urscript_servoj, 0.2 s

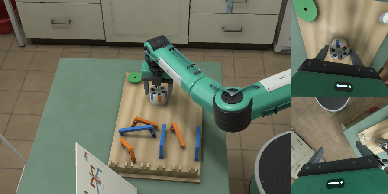R joints 106 17 -85 101 -74 96 -95, 498 20 1118, 0 0 -100, 0 100 0, 110. L joints 82 50 -90 86 85 -84 140, 653 349 893, 0 0 -100, -97 -25 0, 73. Torso joints 619. Camera 193 1358 2032, 31 -62 -72, -90 -42 -3
servoj([1.8434, 0.2924, -1.4919, 1.7587, -1.2857, 1.6739, -1.6501]) # right
rq_move(0) # right
servoj([1.4381, 0.8811, -1.5633, 1.5022, 1.4863, -1.4683, 2.4495]) # left
rq_move(87) # left
set_torso([0.619])

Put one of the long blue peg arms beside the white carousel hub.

servoj([1.8437, 0.2926, -1.4918, 1.7597, -1.2857, 1.6737, -1.6494]) # right
servoj([1.4822, 0.8972, -1.5333, 1.5218, 1.5100, -1.5326, 2.4490]) # left
